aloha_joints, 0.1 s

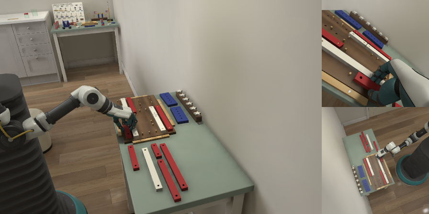R joints 6 13 105 2 -69 19, 491 -322 37, 10 0 -99, 96 -25 10, 17, tips 15 30 124, 23 62 125, 6 62 125, -10 42 56, -22 42 51. Torso joints 399. Base. Camera 151 -1215 663, 44 75 -49, 85 -52 -4
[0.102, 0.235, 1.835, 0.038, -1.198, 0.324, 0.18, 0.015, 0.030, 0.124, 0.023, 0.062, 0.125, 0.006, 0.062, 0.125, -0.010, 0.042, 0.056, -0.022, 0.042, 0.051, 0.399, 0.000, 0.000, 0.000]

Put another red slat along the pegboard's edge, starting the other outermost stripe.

[0.102, 0.235, 1.834, 0.038, -1.197, 0.324, 0.04, 0.015, 0.029, 0.124, 0.023, 0.063, 0.125, 0.006, 0.063, 0.125, -0.010, 0.041, 0.056, -0.021, 0.042, 0.051, 0.399, 0.000, 0.000, 0.000]
